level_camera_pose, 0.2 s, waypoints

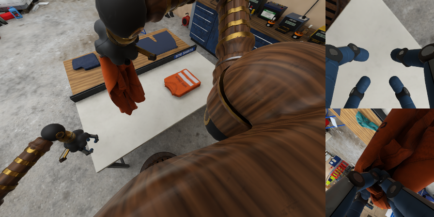R -185 271 412, -41 67 61, -83 0 -56, 7, tips 0 -8 181, 4 3 181, -4 18 180, -23 -1 173. L -507 781 151, 0 100 -1, -83 0 -56, 59, tips 0 40 179, 39 0 179, 0 -39 179, -39 0 179. Base. Head -34 60. Camera 959, 0 87 49, 100 0 0
R454568353459567561417500444007t500500500i500500500m500500500r500500500 L373695288500600499417500444059t500500500i500500500m500500500r500500500 B500500500 E500500

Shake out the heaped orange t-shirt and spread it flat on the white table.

R454568353459568561417500444000t500535474i450498459m505453463r526500483 L373695288500600500418501443060
